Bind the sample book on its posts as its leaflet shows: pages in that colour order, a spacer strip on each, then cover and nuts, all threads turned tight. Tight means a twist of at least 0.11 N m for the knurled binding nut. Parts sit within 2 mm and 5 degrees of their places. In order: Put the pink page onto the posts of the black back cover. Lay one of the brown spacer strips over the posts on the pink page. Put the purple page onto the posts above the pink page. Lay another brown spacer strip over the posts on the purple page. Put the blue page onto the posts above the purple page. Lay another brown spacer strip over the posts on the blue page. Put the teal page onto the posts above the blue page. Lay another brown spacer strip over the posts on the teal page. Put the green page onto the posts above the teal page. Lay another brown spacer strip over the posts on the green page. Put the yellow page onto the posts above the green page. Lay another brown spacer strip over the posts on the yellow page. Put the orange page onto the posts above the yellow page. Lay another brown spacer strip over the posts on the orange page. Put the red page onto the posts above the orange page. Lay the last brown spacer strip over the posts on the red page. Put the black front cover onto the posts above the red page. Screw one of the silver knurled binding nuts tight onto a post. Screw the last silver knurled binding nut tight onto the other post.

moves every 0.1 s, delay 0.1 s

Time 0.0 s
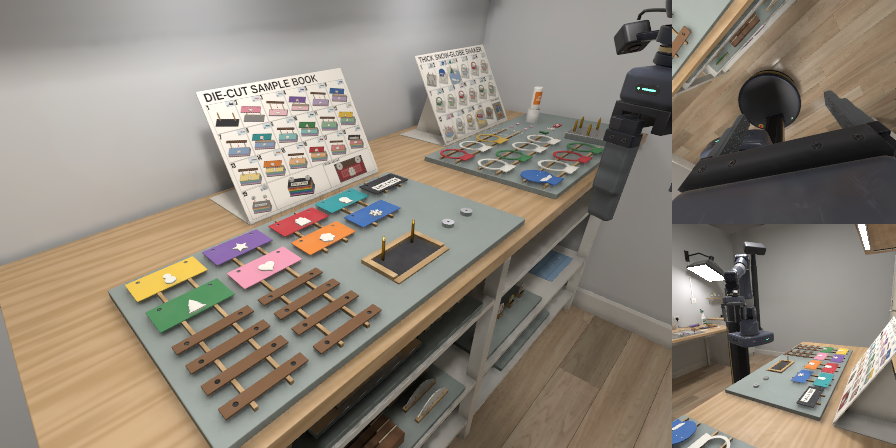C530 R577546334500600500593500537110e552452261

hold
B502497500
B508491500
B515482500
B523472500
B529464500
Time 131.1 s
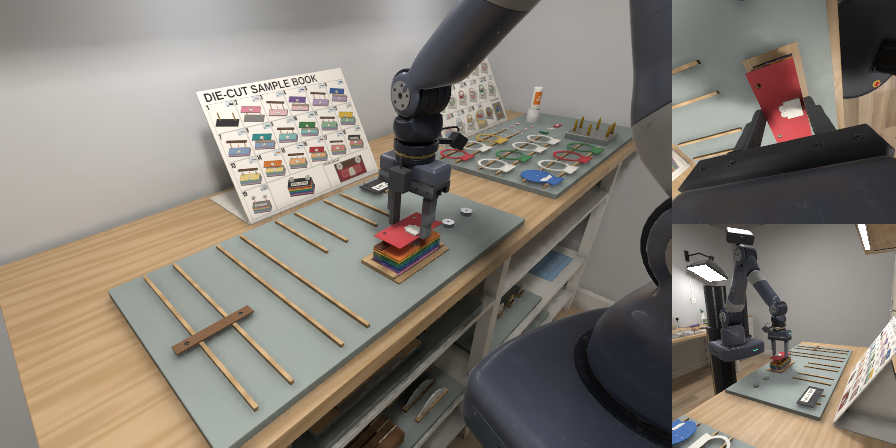C530 R531588393500600500567500426057e559463349

R500507500
R501509500
R501507499
R501504499500500500510
hold
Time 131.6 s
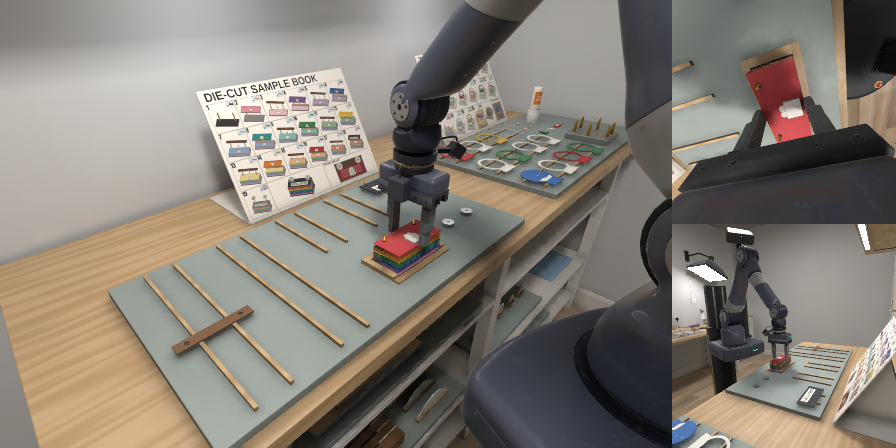C530 R531592393500600500567500426057e557465351

hold
hold
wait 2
R500497500
R501493500
R501489500
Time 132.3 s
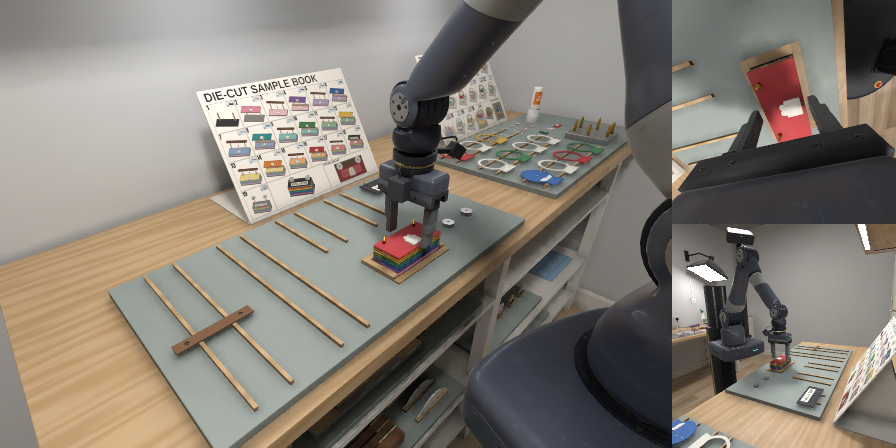C530 R531592393500600500567500426068e557465352

R499486498500500500462
R487487491
R475490483
R464494477
R458497472
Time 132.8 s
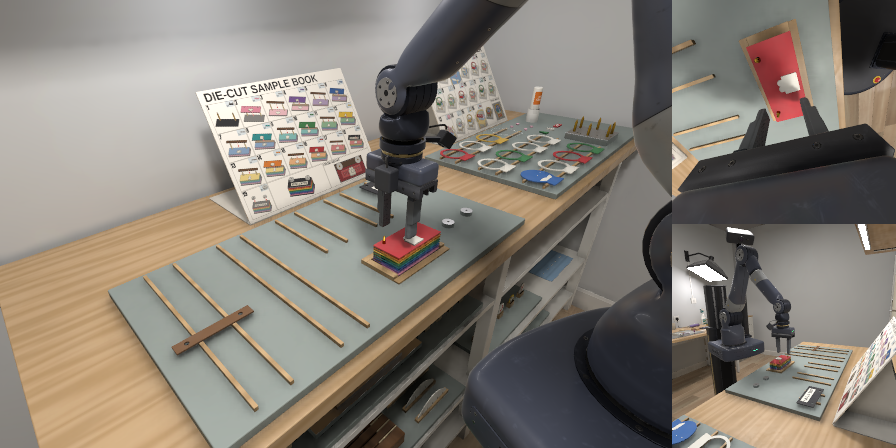C530 R523586389500600500567500426043e557462346

R456501470
R456503470500500501500
R456504471
R455505471
R455506471
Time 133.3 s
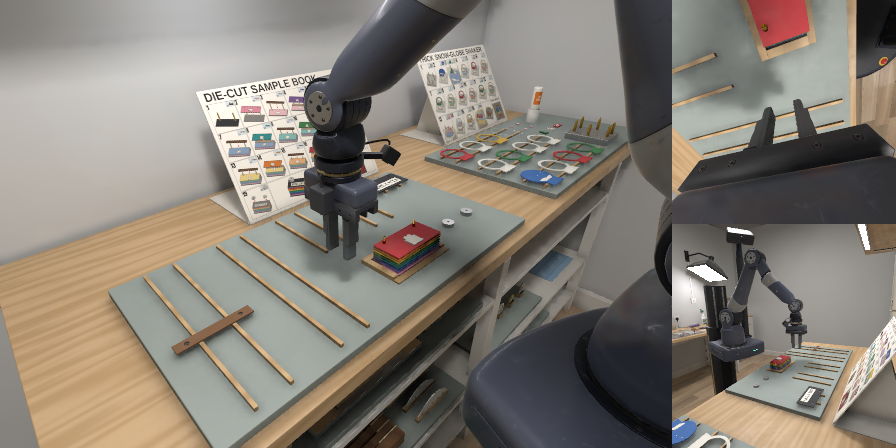C530 R501587375500600500567500426030e545464340

R457507471
R457506471
R456506471
R457506471
R458506472
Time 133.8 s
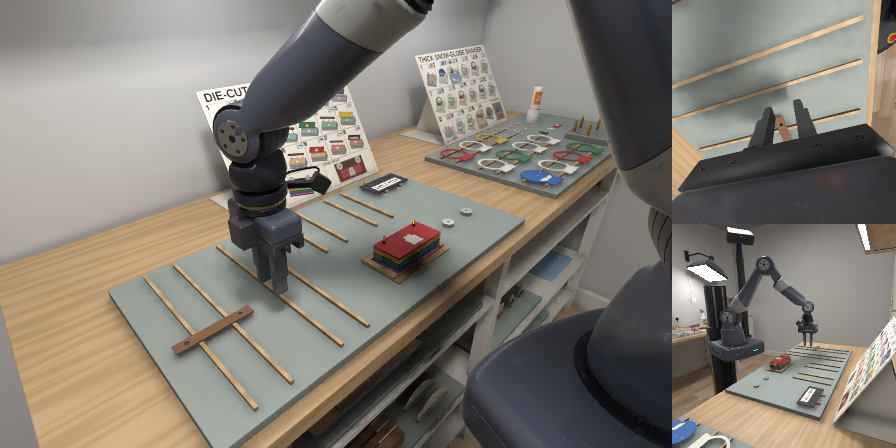C530 R475591359501600501567500426030e530472335

R461505474
R466504477
R474503483
R482502488
R490501493
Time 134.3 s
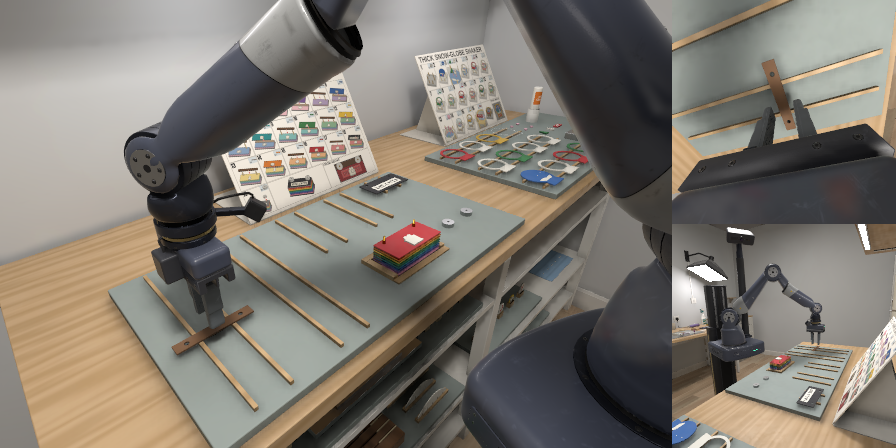C530 R454594346500600500567500426030e518480329

R495500496
R498499498
hold
hold
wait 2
R498505497500499500500
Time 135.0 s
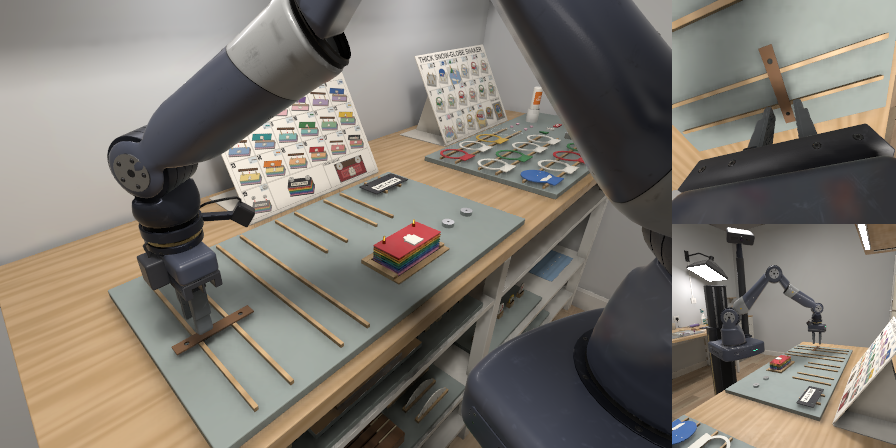C530 R451594344500600500567500426030e516482328

R496511495
R497513496
R500511499
R501508500
R501505500
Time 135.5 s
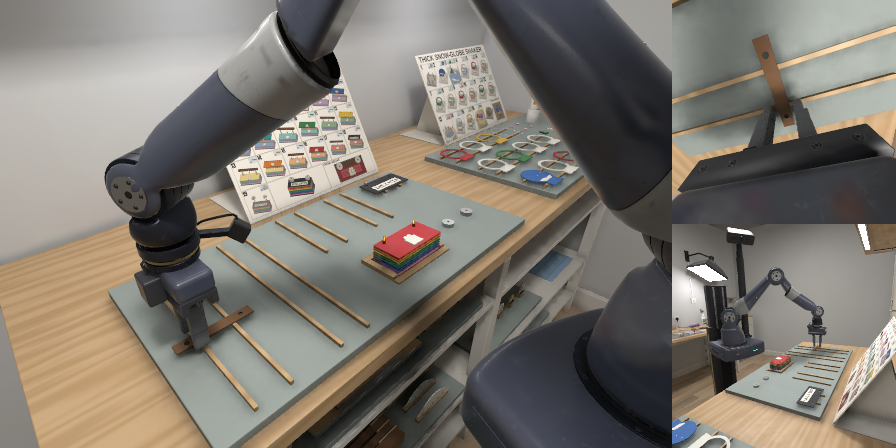C530 R450600343500600500568500427030e513485328

hold
hold
R501499500500500500484
hold
hold
R501500500
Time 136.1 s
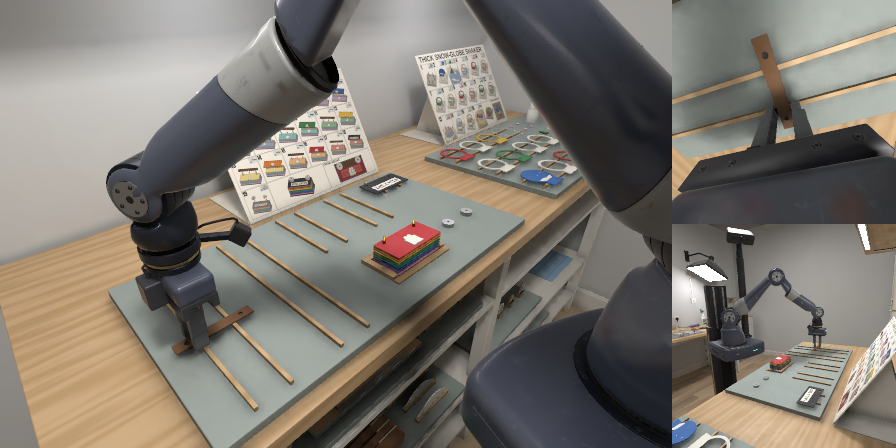C530 R450601343500600500568500427019e512486328

hold
hold
R501493500
R503485501
R509478506
R517474512
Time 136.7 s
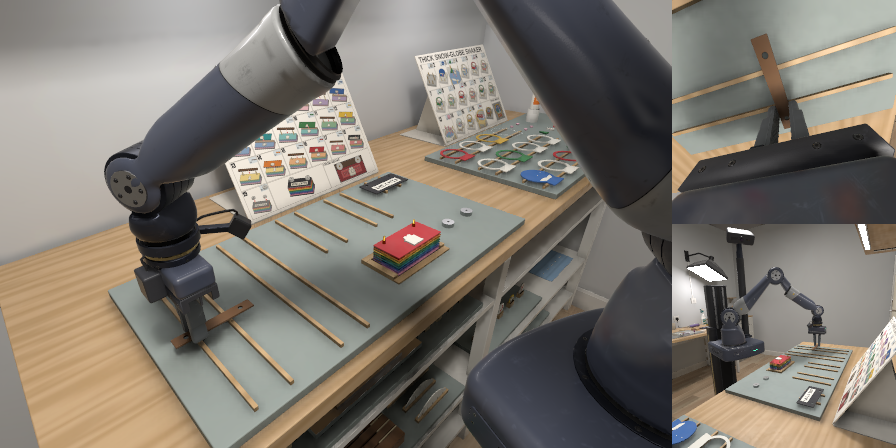C530 R451597343500600500568500427017e514485328

R528475519
R536479525
R541485529
R543491530
R543496530
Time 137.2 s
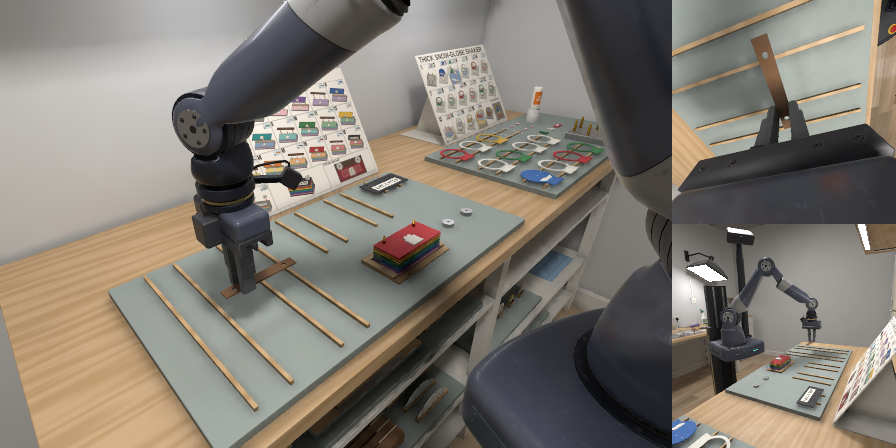C530 R468586356500600500568500427017e527473332

R543498530
R543499530
R544499530
R544500530
R544500530
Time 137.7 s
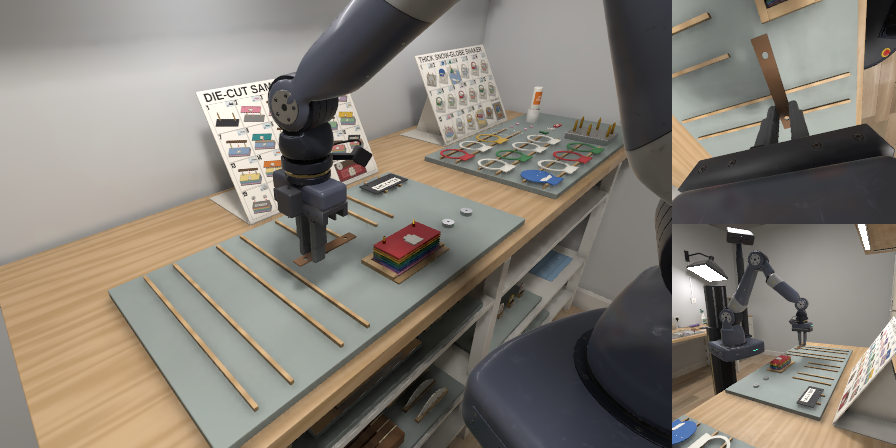C530 R492585372500600500568500427017e540466338

R544499531
R543500530
R539501527
R534502523
R526503518
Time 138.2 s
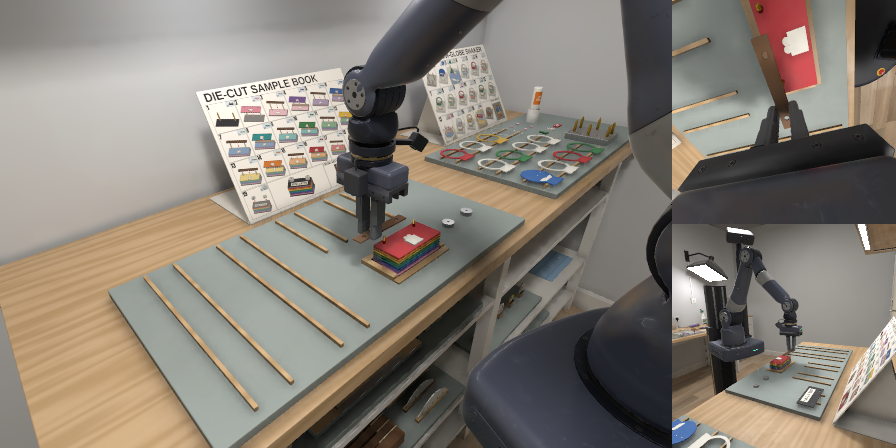C530 R515586387500600500568500427017e551463345

R519503513
R511502507
R506501504
hold
hold
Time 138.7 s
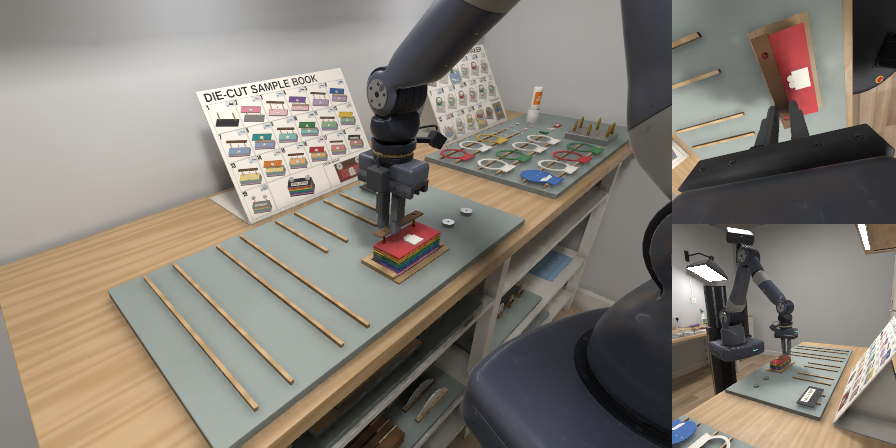C530 R522587392500600500568500427017e555464348

R501499499
hold
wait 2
R501501500
R501503500
R501505500
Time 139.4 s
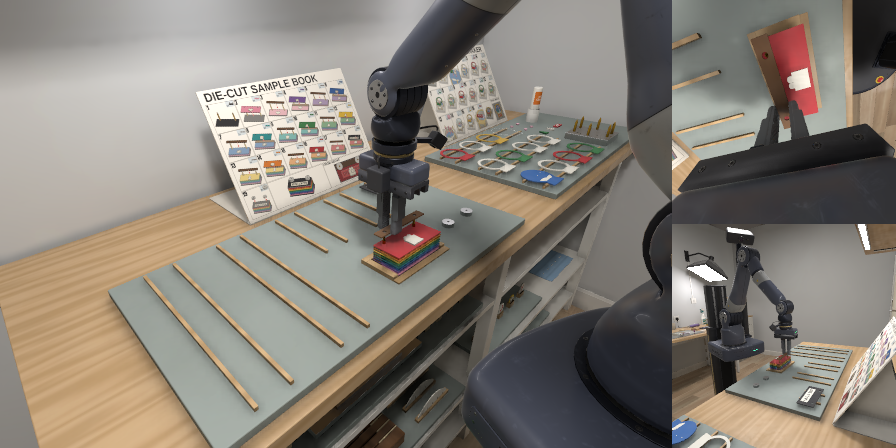C530 R522587392500600500568500427017e555464348

R501506500
R501507500
R500507499
R500506499
R501503500500500500510
